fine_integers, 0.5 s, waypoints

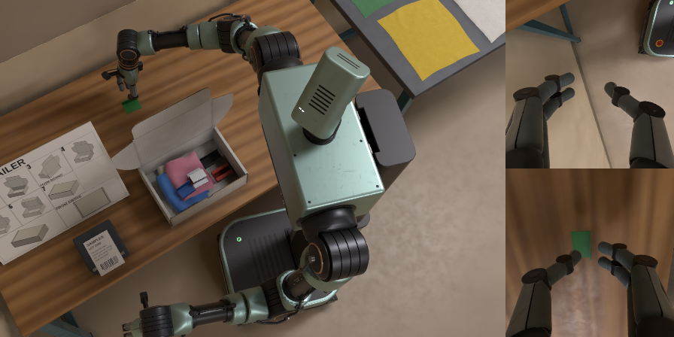R 441 -535 872, 17 5 -98, 25 -97 0, 22, tips 0 -20 146, 12 19 147, -12 19 147. L 514 228 957, 21 -10 -97, -98 1 -21, 41, tips 0 29 146, 12 -29 147, -12 -29 147. Base. Camera 365 423 2476, -15 -35 -93, -97 25 6
44106,-53485,87228,-30762,-3952,-2762,2226,0,-2024,14553,1152,1912,14664,-1152,1911,14667,51356,22828,95698,-21355,21745,-3396,4067,0,2913,14565,1151,-2855,14683,-1152,-2872,14690,0,0,0

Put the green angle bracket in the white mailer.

44084,-53512,82072,-30783,-3949,-2773,2235,0,-1989,14497,1152,1894,14725,-1152,1915,14729,51352,22841,95692,-21361,21748,-3408,4052,0,2835,14558,1151,-2781,14675,-1152,-2798,14682,2,-5,4
